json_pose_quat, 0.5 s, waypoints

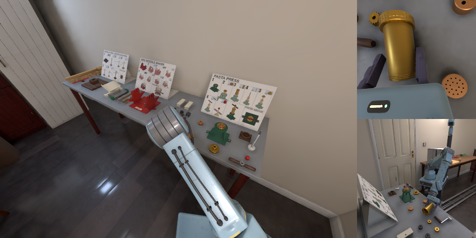R 657 229 28, 80 -11 -59, -14 -99 0, 62. Base. Camera 24 195 641, 75 9 -65, 12 -99 0
{"arm": {"position": [0.657, 0.229, 0.028], "rotation": [0.030, 0.890, -0.063, 0.450], "gripper": 0.062}, "base": [0.000, 0.000, 0.000]}

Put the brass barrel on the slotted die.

{"arm": {"gripper": 0.037}, "base": [0.000, 0.000, 0.001]}
